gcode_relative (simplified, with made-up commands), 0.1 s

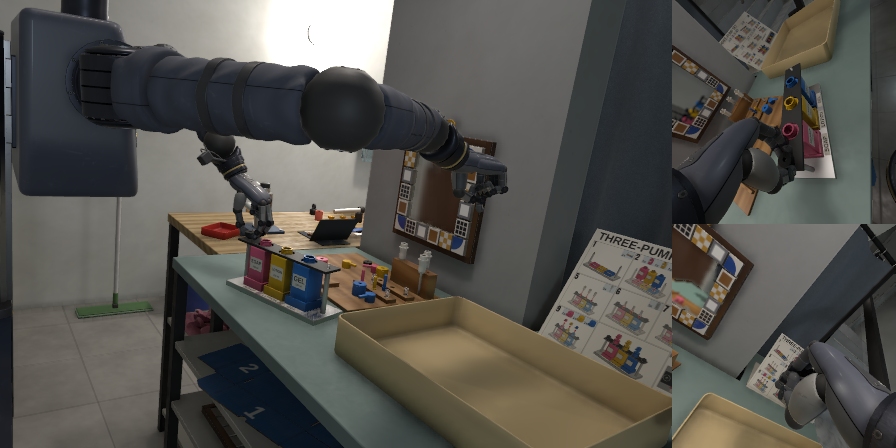R 688 -331 296, 43 1 -90, 90 -1 43, 0, tips 21 44 80, 18 47 124, 6 44 75, -10 40 66, -22 39 60. L 431 121 128, -1 1 -100, -68 73 1, 17, tips 16 -32 124, 24 -63 125, 6 -64 125, -10 -41 57, -22 -41 52. Base. Camera -91 -1023 456, 54 81 -22, 84 -53 12

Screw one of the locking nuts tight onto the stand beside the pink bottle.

T2 G91 G1 X0.0 Y0.0 Z0.0 A-0.1 B-0.1 C-0.6 S2.0
T2 M100 (ring) 0.1 -0.9 -1.0
